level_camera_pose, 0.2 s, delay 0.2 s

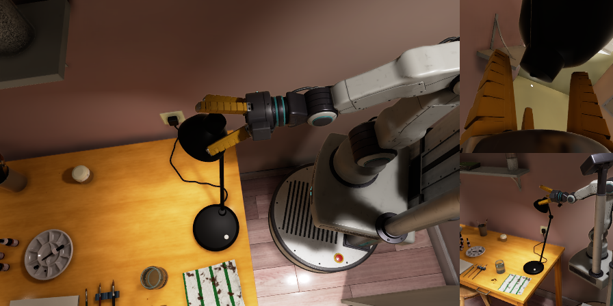R -96 589 318, -100 5 -6, 8 62 -78, 101. Camera 1910, -6 92 38, 100 6 0
R476647330400505494508562422101

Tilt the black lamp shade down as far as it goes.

R480649333400500497503549413092
